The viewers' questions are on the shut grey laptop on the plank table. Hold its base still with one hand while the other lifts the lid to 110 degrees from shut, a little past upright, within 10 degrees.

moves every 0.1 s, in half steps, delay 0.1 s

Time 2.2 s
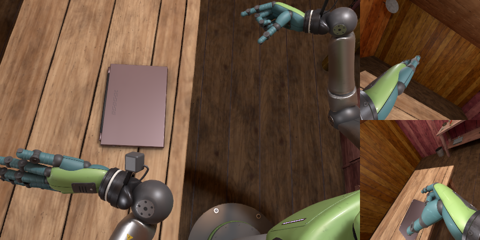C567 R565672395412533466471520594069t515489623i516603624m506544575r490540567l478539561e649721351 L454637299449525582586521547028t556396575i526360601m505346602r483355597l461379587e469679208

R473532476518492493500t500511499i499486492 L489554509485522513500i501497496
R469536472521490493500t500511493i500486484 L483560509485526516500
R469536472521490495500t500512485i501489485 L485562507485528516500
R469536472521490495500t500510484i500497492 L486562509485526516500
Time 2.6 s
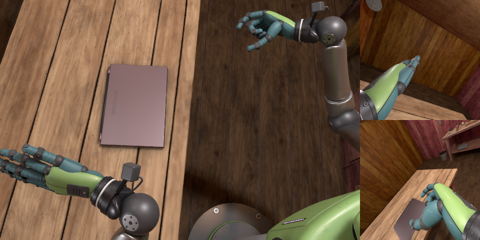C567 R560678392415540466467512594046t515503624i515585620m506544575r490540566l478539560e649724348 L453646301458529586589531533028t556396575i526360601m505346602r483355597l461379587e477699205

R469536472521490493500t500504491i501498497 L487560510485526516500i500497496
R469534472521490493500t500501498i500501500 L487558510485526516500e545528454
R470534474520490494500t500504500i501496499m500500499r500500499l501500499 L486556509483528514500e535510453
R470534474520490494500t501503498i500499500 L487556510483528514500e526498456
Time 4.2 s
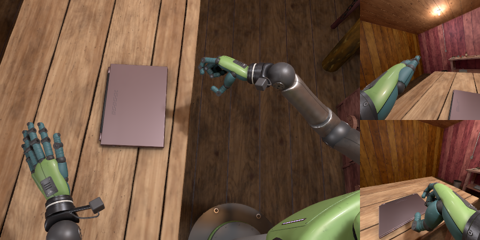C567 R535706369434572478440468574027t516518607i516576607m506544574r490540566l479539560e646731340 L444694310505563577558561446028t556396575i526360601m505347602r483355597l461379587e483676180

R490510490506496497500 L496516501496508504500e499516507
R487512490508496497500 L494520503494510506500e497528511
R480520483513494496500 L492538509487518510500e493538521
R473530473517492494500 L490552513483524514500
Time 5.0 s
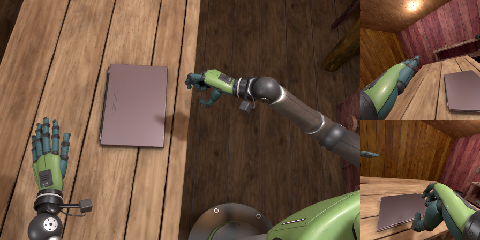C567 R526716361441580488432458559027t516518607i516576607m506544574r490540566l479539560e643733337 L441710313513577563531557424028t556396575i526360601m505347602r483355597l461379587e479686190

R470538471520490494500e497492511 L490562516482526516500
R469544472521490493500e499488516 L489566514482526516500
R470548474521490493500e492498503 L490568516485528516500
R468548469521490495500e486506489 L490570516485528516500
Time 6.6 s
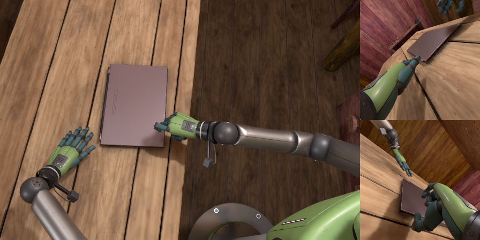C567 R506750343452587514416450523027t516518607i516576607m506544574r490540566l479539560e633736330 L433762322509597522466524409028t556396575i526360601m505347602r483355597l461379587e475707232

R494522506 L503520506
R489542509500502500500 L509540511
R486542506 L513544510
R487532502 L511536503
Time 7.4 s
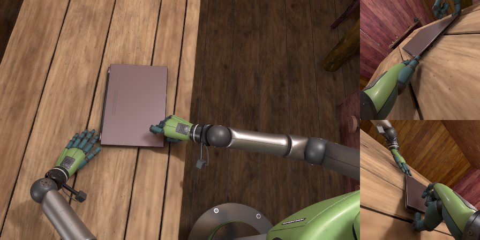C567 R502760344452587514417450524027t516518607i516576607m506544574r490540566l479539560e630737326 L436772323509597523466524409028t556396575i526359600m505346602r483355597l461379587e478712234

R482498502 L508508500
R487494502 Li503498496m500501501
R492492500 Li504498496
R494488500 Li505498496
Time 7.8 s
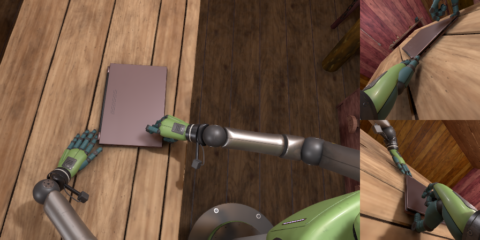C567 R499760344453587514416451524029t516516607i516576607m506544574r490540566l479539560e627736327 L437773323509597523467525409030t556396575i522358598m505346601r483355597l461379587e479713234

R494486500 L506504500499504501500i506498496m499502502
R494488500t500502499 Li506498496
R496482499 Li507498495m500502503
R496476499500500503500t500503498 Li507498494
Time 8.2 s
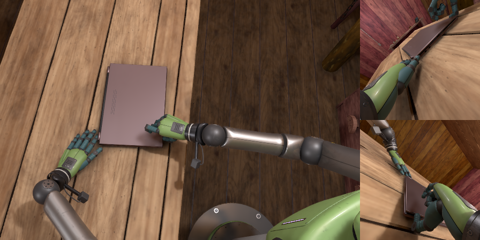C567 R498758344452587514416450524030t516515608i516576607m506544574r490540566l479539560e626736327 L437773323509597523467525409030t556396575i522357598m504346601r482355597l461379587e479713233

R497470500500500506500t501504497 Li508498494
R497464500500500506500 Li508499495
R496454499500500506500 Li509498496m500502502
R491442497502500507500t501505496 Li509498498r500501501
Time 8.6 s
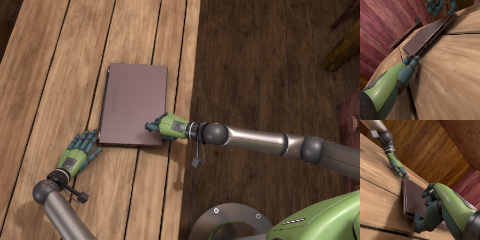C567 R498754344451586514417449523029t515516608i516576607m506544574r490540566l479539560e626736327 L437773323509597523467525409030t556396575i523357594m505345600r483355597l461379587e479713234

R489434497502500510500 Li510498498m499503503
R486432497503500511500e487488510 Li511498499m499504505
R483436497503500511500 L509502503i511499499m499505505
R483448497t502503496 Li512499499m499505506
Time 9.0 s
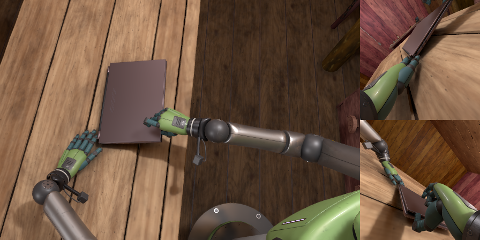C567 R497744344447583515420445523028t515517607i516576607m506544574r490540566l479539560e625734329 L437773323509597523467525409030t556396575i524357595m505345600r483355597l461378587e479713234

R486466497500500506500
R491482497 Li511499498m499505506
Li511498497r499502502
Rt501501498 Li511498497m498505505
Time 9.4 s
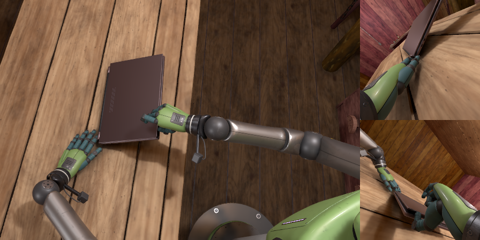C567 R495736344443581516422441522026t516519606i516576607m506544574r490540566l479539560e624733330 L437773323509597523468525409029t556396575i525358597m505345601r483355597l461378587e479713234

R496498499
R499510499 Li511499498m498506506
R504526499t500500498
R508542500
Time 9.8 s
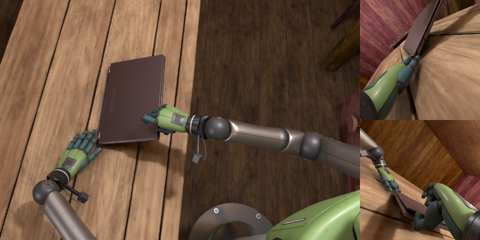C567 R495737344443581516422441522026t517519606i516576607m506544574r490540566l479539560e624734330 L437773323509597524468525409029t556396575i526358598m505346601r482356598l461378587e479713234

R508552500 Li512498497
R508554500t500500498 Lr500500501
R504548499 Li512497496
R500540497t500501498 Li512497495
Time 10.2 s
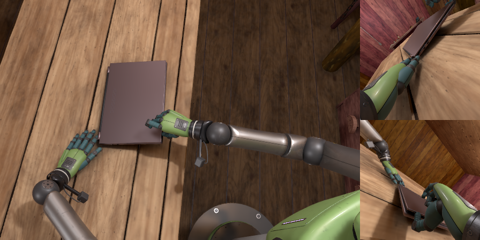C567 R498749344443581516422441522027t516518606i516576607m506544574r490540566l479539560e628737326 L437773323510597524468526409029t556396575i527358598m505347602r482355598l461378587e479713234

R497530497t500501498 Li511497495m498506506r500501500
R494516497 Li510497495r500504504
R493508499 Lm498506506r500500499
R493502499 Li509497495m498506507r500499498
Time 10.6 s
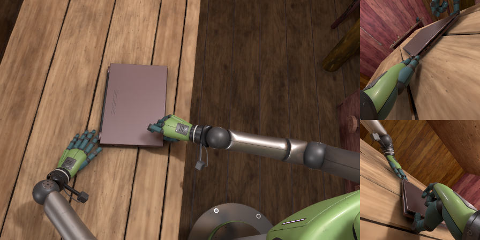C567 R499757344443581516422441522028t516517606i516576607m506544574r490540566l479539560e630739323 L437773323509597524468526409029t556396575i528357597m504347602r482356599l461378587e479713234

Lm498505506r500499497
Lr500499497
Li509495493r500499497
Rt501501499 L506504500i508495493r500499497
L497500497i508495492r500499496
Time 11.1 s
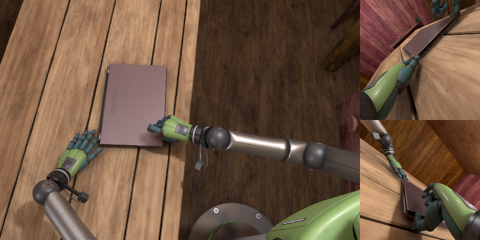C567 R499758344443581516422441522027t516518606i516576607m506544574r490540566l479539560e630739323 L437773323509597524468526409029t556396575i528358599m504347602r482356599l461378587e479713233

L489492492
L497474475499502501500i507496494r500499496e488482466
Rt500500499 L516460457501498499500i506495492r500500501l499499499e490476421
L542460449506494497500i505493491r500499501
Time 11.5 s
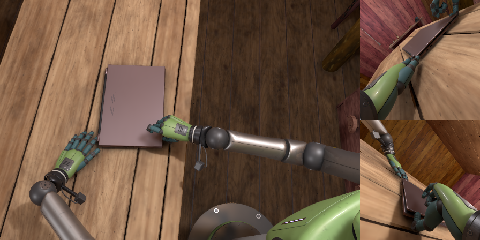C567 R499757344443580516423441522027t517518606i516576607m506544574r490540566l479539560e629739323 L436772322509597523467524409028t556396575i530358599m503347603r482355596l461378586e478711231

Rt500500499 L563468450508494497500m501497496r500501502l500499498
L584480457508496494500i509491489m502495495r500501501l500498498
Rt501501499 L600490463508498494500i511490487m502495495
L611500475508500497500i518489487l500499499e513468423
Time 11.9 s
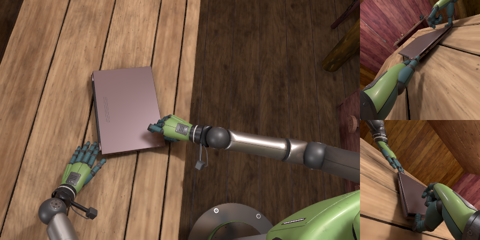C567 R500758345444581517422441522028t513517606i516576607m506544574r490540566l479539560e630739323 L446766309508596525477526406026t556396575i515361602m503349604r482355597l460378586e478705208

Rt507502499 L623508483508502497500i524490488m503500499l500499498e513470440
Rt510504498 L634512491507508498500i527487485m504500500
Rt516506499 L646516497504516501500i529488486
R497500497500500500500t520508498 L487498504499504501500i532488485m505501501l499499499e497502509
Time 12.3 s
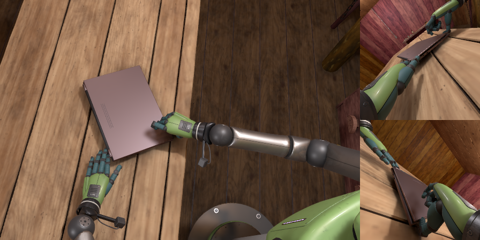C567 R503758348446582518421443522032t500513606i516576607m506544574r490540566l479539560e633738326 L462766304508594533495534406027t556396575i508362600m499346601r482355597l461378586e481698193

Rt525510497 L455494509i535488484l499498498
Rt519507496 Li530489483m505501502
Rt513504497 Li526493485m502500500l500498498
Li529494486
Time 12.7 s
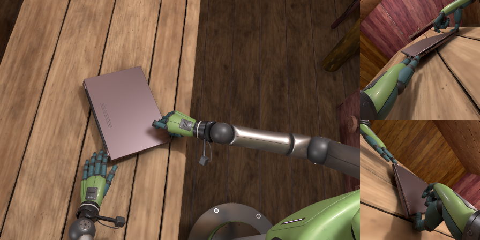C567 R504759349447583518420444521026t515519606i516576607m506544574r490540566l479539560e633738327 L458767304509594534504534406030t556396575i520356595m503347602r482355597l460377585e481698193

Rt509502498 Li531496487
Rt507501498 Li532497490
Lm501501501l500501501
Rt506500499 L518494507499516507500m501500500
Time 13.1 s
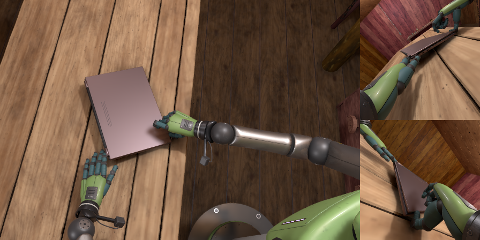C567 R504759349447583518420444521025t520520605i516576607m506544574r490540566l479539560e634738327 L458767304509594533501533406032t556396575i517352588m504347602r482355597l460376584e481698193

L516496507i533499494l500501501
R487492487t505499499 L504496513497520509500i533500495
R483492486499500504500t504500499 L490498521499524510500i533500496
R481492485497500506500t504500499 L478500531497526511500i532500496
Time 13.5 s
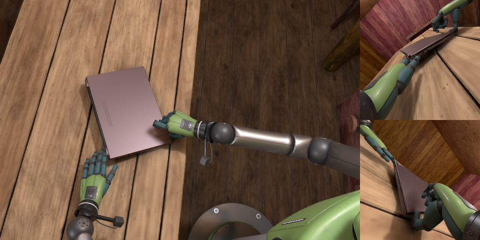C567 R504759349446582518420444521026t520519606i516576607m506544574r490540566l479539560e634738327 L457767304509594532499532405031t556396575i516352590m503347602r482355597l460377585e481699195

R481492485t503500499 L471506536496528510500
R483494486t502501499 L469508540496528510500i531500496
R483494486499502504500t501501499 L472508543497528511500
R483494486t501501499 L477508544497528511500i527500494
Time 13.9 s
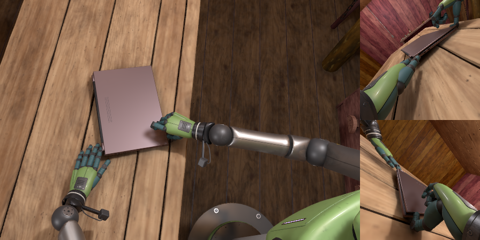C567 R502758347445582517421442521028t519517607i516576607m506544574r490540566l479539560e632738326 L448769310510595528487529405030t556396575i522355595m504347602r482355597l460377585e480706206

R483492486t501501499 L478510546497528509500i527499493
R484494487497500503500 L481510546499526507500
R486496489t502502498 L486506543500524508500i522495489
R487494490499500504500 L493506533499520507500i521495487m500501502
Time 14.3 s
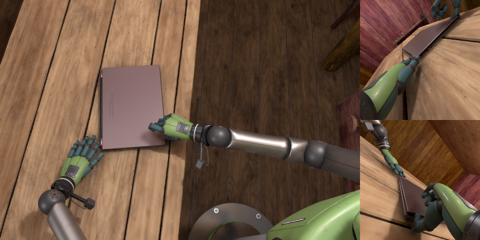C567 R500758345444581517422442521028t516517607i516576607m506544574r490540566l479539560e630739324 L440772318509597524475526407028t556396575i532360601m505347602r482355597l460377585e479711224

L500508525499516504500i517496489m500501502
Li515498492m499501502r500501501
Li517499493m499502503
L513504504499510504500i516496488m499502502r500501502
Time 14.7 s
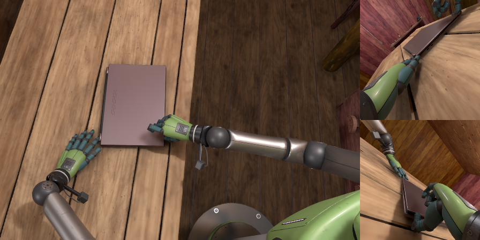C567 R499758345443581516422441521028t517517606i516576607m506544574r490540566l479539560e630739324 L437773323509597524470525408030t556396575i535358598m505345600r482355597l460377585e478712233

Rt502502498 L513504504i511495488m499503503r500501502
Li510495489
L510502504i509495489
R494496497t501502499 L497500503i512498492r500501501
